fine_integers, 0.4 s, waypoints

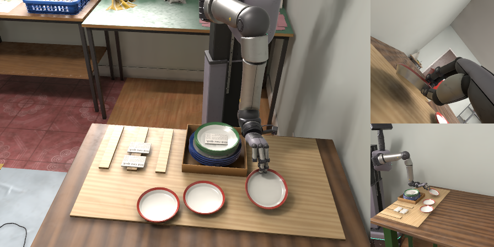R 579 -113 74, 71 -9 -70, 69 -9 72, 0, tips 13 32 103, 20 43 105, 6 44 106, -8 36 47. Base. Camera 1228 -450 796, -77 13 -62, 16 99 1
57941,-11303,7421,18433,16229,6885,0,1267,3168,10291,1956,4350,10500,609,4354,10554,-842,3564,4750,0,0,0

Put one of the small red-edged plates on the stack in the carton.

51866,-14972,12073,16548,18261,8044,0,1366,4399,9850,1772,3525,10156,389,3359,9951,-841,3615,4694,-27,5,0
